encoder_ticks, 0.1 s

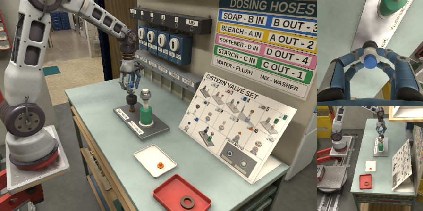R joints -11 17 108 0 55 165, 775 95 164, 0 -1 -100, -90 -44 0, 26, tips 20 -20 145, 18 22 145, -18 21 145, -18 -22 145. Torso joints 386. Camera 350 -830 621, 47 73 -49, 84 -54 0
1920,2243,3277,2044,2673,3930,26,20,-20,145,18,22,145,-18,21,145,-18,-22,145,386

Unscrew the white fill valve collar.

1920,2242,3276,2044,2674,3862,11,18,12,127,18,-25,116,-18,-25,115,-18,24,116,386
